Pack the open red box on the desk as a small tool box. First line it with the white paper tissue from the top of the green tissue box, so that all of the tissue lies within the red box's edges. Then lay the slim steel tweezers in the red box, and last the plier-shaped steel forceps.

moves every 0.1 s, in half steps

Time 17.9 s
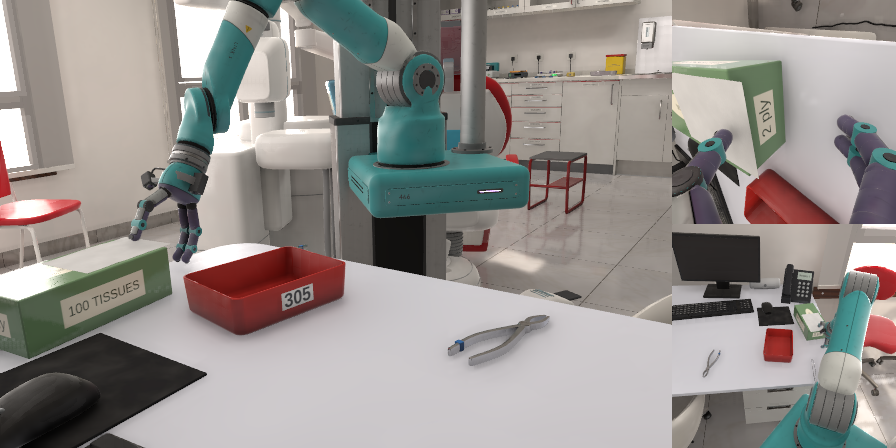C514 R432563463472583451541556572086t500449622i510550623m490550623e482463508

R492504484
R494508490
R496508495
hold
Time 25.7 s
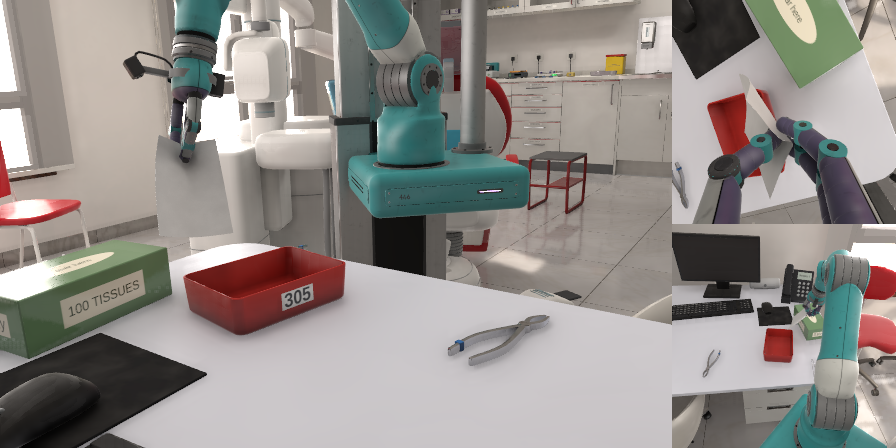C514 R448528451488596474445516582000t500493623i510500624m490501624e501449507

R534500472526422507500
R534500472524422504500
R535502473521422500500
R535502473520422499500
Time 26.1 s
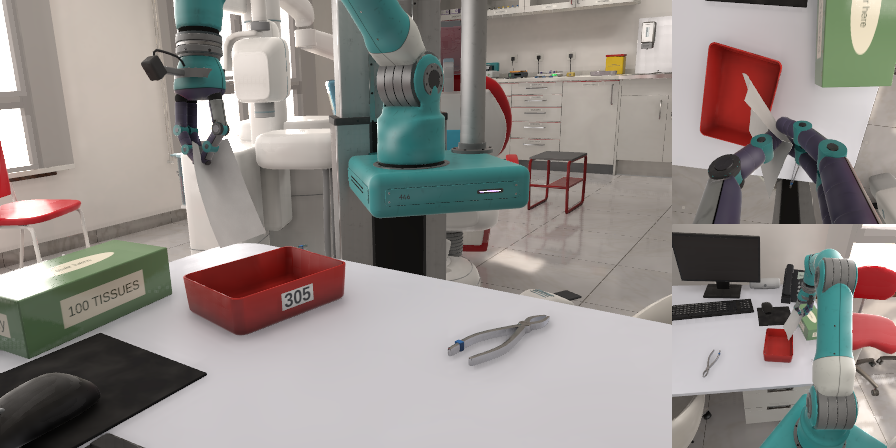C514 R455528446497599486409503542000t500493623i510500624m490501624e501453500

R534504472519420497500
R535506470516420494500
R535510470514422491500
R535510473512426490500
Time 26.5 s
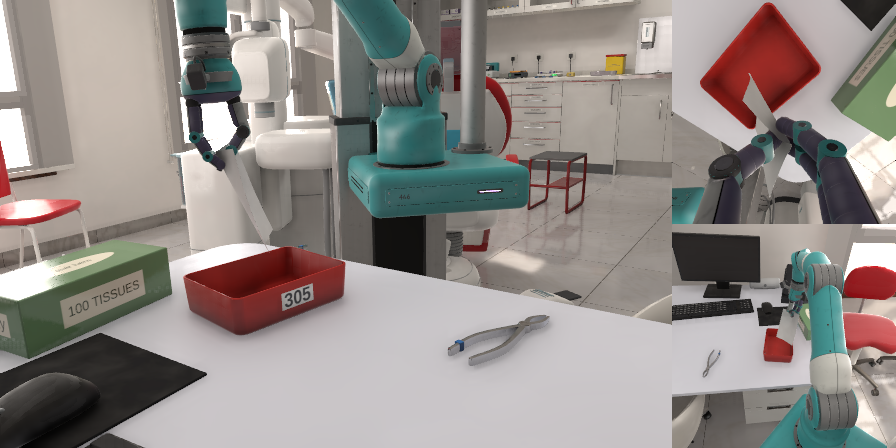C514 R463530440506600498401505488000t500493622i510500624m490502624e500459492

R533512475511434488500
R532514476508440488500
R529516476507448489500
R528516477505456491500
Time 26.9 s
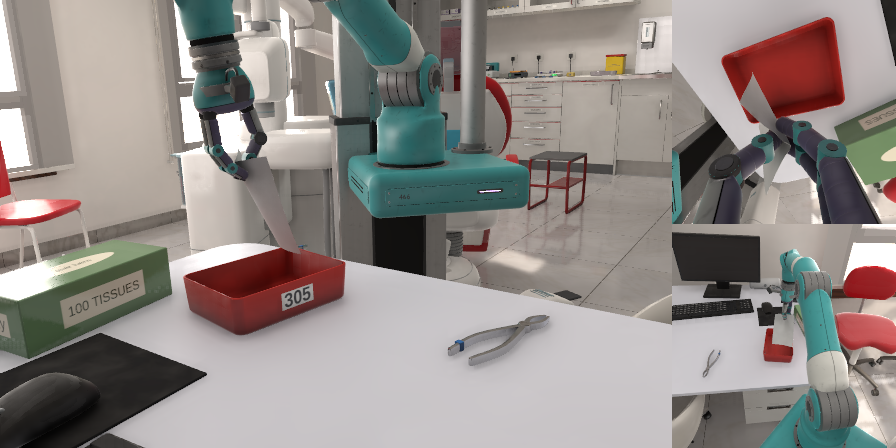C514 R469532436512599507413513453000t500494622i510500624m490502624e500466485

R526518481502470493500
R523520484500482494500
R515514490
hold
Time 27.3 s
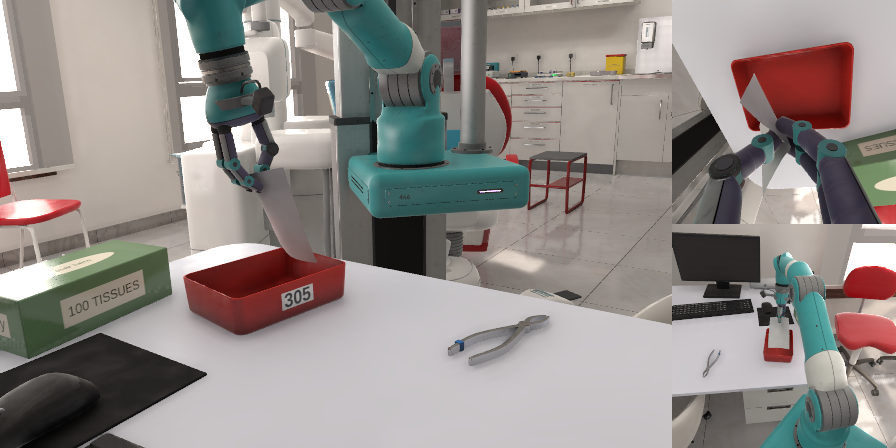C514 R473536432514598510421518441000t500494622i510500624m490502624e500471481

hold
R500498500500500500500
hold
R500500500
R500502503
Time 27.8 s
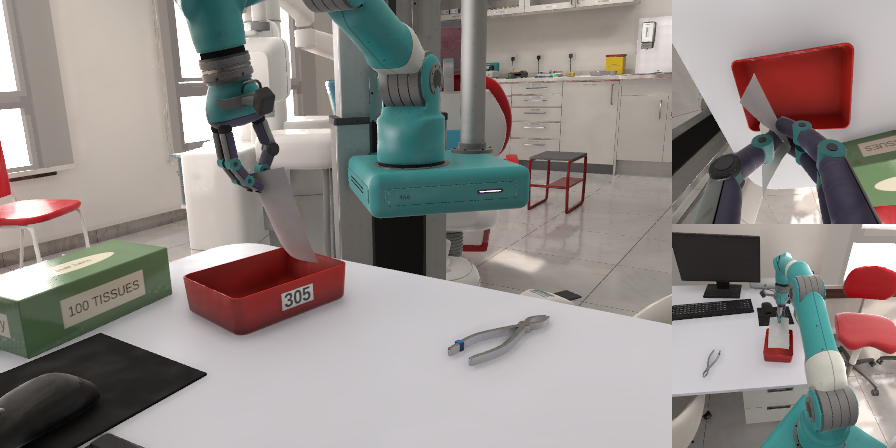C514 R473536432514598510421518441000t500494622i510500624m490502624e500471481

R504512507
R510524512
R513540515500502500500
R513552515
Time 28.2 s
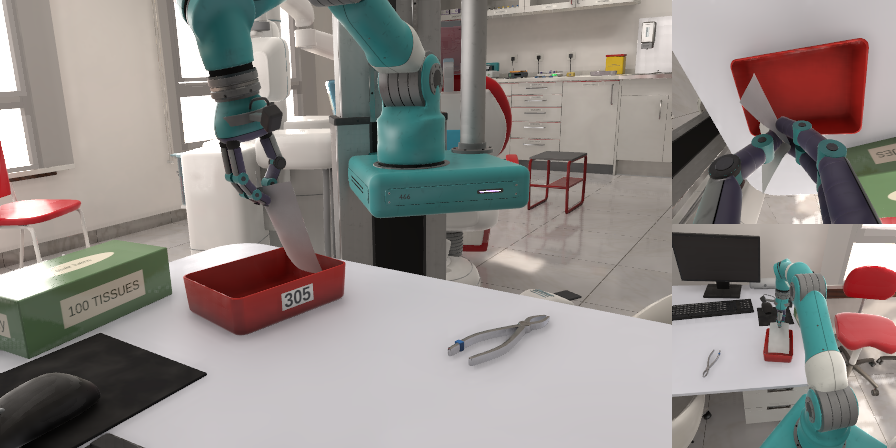C514 R475542435514598510421518442000t500494622i510500624m490502624e501468482

R503556503
R491556492
R478552480
R470548473
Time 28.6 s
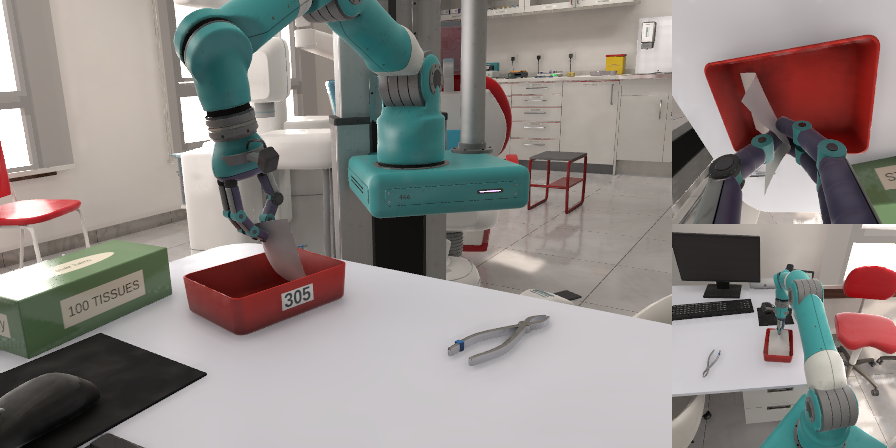C514 R474552433514598511421518442000t500494622i510500624m490502624e499474480

R470546470
R474548475
R479548481
R484542487
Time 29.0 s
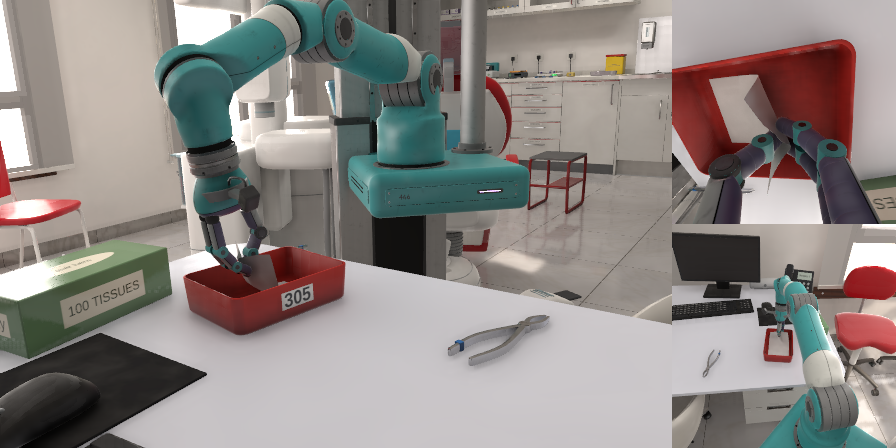C514 R468562428515598511421518442000t500494622i510500624m490502624e495489475

R489534491
R495524494
R497514497
R499504498
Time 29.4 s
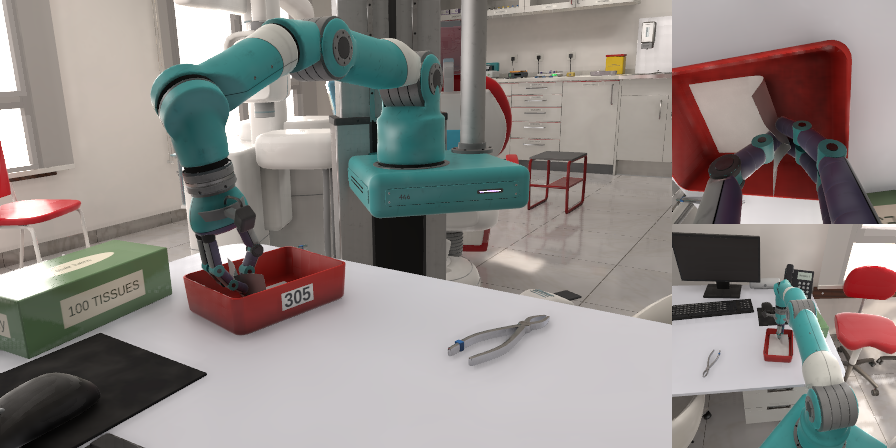C514 R467567427514598510421518442000t500494622i510500624m490502624e494495474

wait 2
Rt500512494i500490495
Rt500507496i500496497m500494496
Rt500496499i500508499m500506499
Rt500489500i500516499m500514499
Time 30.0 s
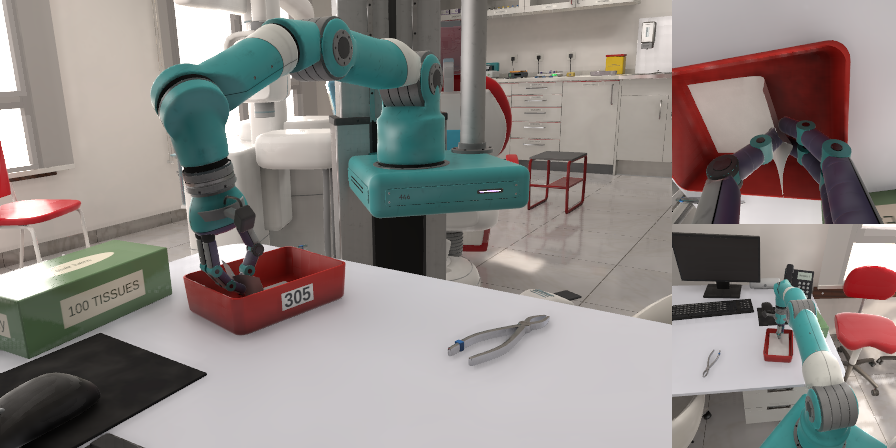C514 R467567427514598510421518442000t500492621i510504623m490504623e494495474

Rt500488501i500515500m500515500
Ri500511500m500511500
Rt500497500i500505500m500505500
hold
R500498500
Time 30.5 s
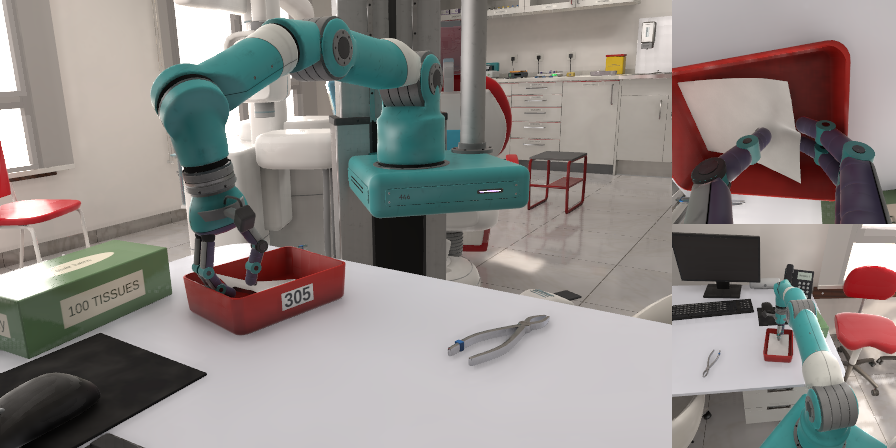C514 R467567427514598510421518442020t500482622i510517623m490517623e494495474

R500488500
R500474500
R497456497
R495440494
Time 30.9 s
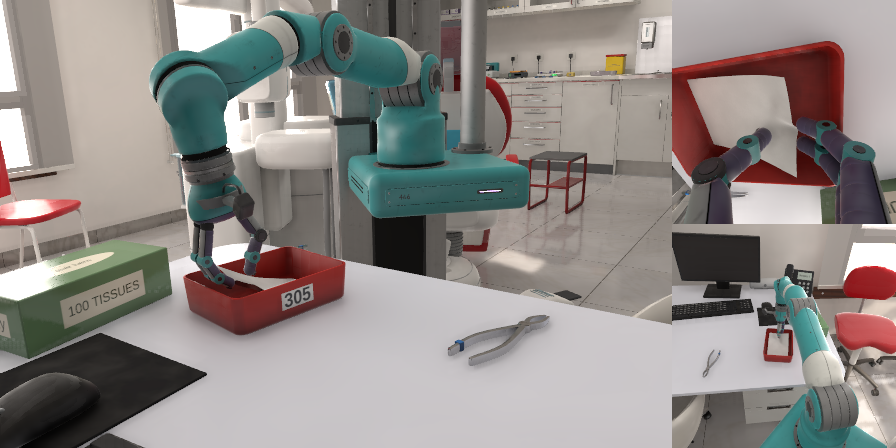C514 R466562427514598510421517442020t500482622i510517623m490517623e494493475

R489436491
R491444492
R495466497
R500488500500500500500
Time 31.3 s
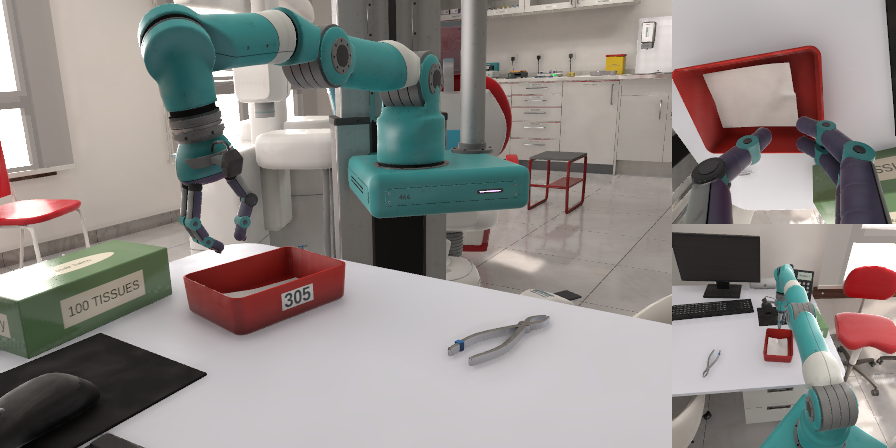C514 R465551425514599510421517442020t500482622i510517623m490517623e494499474

hold
hold
R500500500
hold
R499500511504508499500t500495500i500505500m500505500
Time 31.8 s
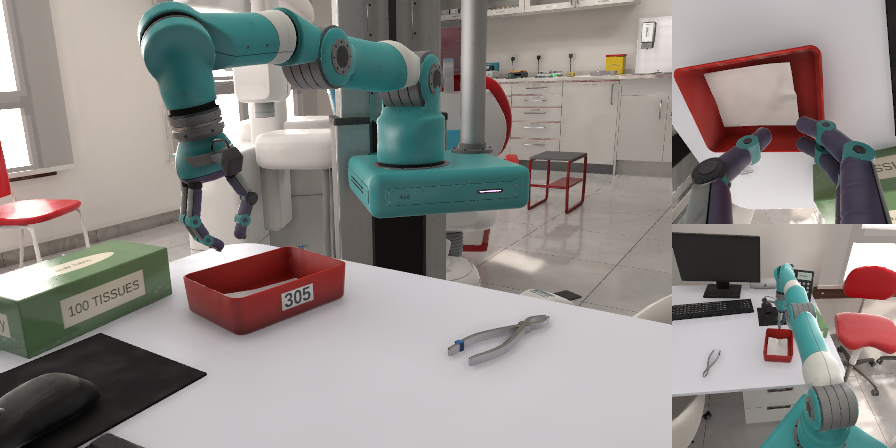C514 R465551425514598510421517442020t500482622i510517623m490517623e494498474

R500500534510518497500
R503502560516532497500
R507504577523546499500
R508508587527558501500
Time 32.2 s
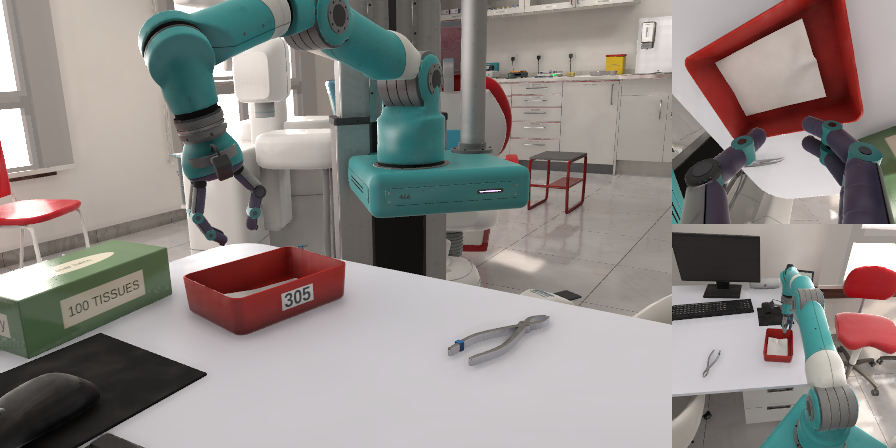C514 R466551438519596518409525467029t500478622i510522623m490522623e493484478

R509512592528566505500
R510514596523572512500
R511514598517574520500
R510514593508572525500
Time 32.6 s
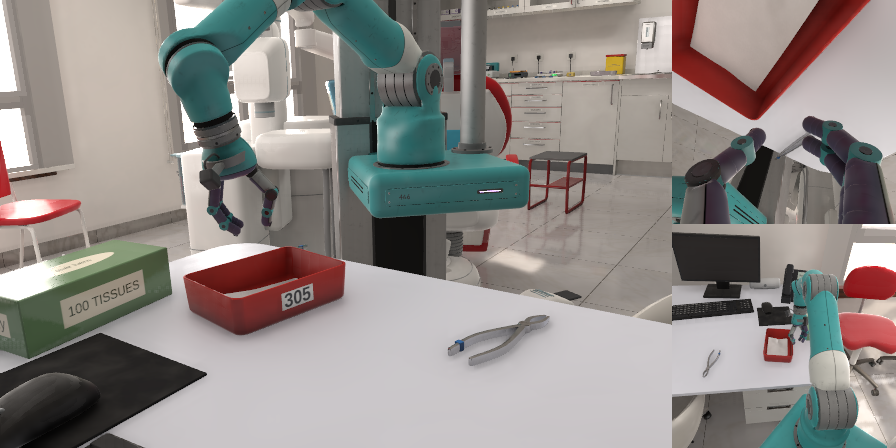C514 R468554457520596521403516519030t500477622i510522623m490522623e494469487

R509514586499568527500
R511516579492560528500
R510516575488552526500
R509516570485546523500
